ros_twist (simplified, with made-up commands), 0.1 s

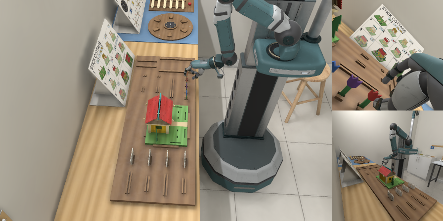R 16 -414 98, -6 -40 -91, -13 -91 40, 8, tips 16 28 125, 21 75 126, 5 27 89. Base. Camera 1255 -484 1258, -65 -3 -76, -6 100 1

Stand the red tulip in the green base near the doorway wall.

twist: {linear: {x: -0.002, y: 0.000, z: -0.089}, angular: {x: 0.00, y: 0.00, z: 0.00}}
gripper: {position: 0.007}
thumb: {thumb_x: 0.000, thumb_y: 0.000, thumb_z: 0.000}
index: {index_x: 0.000, index_y: 0.000, index_z: 0.000}
middle: {middle_x: 0.000, middle_y: 0.000, middle_z: 0.000}
cmd_vel: {linear: {x: 0.000, y: 0.000}, angular: {z: 0.00}}
